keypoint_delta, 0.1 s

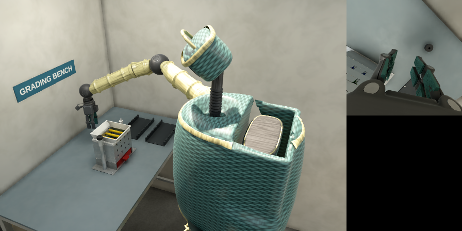R -526 941 1546, 1 100 0, 4 0 100, 46. Base. Camera 1084, 0 50 87, 100 1 0

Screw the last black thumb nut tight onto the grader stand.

R486536539517500504479499500 B500500500
